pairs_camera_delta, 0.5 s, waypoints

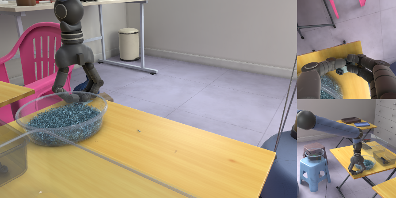R -212 3 801, 1 92 40, 79 -25 56, 2, tips 0 -14 159, 15 10 159, -15 12 160. Camera 877, -1 -91 -40

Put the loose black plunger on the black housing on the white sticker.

position x=-1 y=-2 z=+3 rotation rx=+0.1 ry=+8.9 rz=+3.8 grip=-2 thumb thumb_x=+0 thumb_y=+1 thumb_z=-1 index index_x=+0 index_y=+1 index_z=+0 middle middle_x=+0 middle_y=-2 middle_z=-1
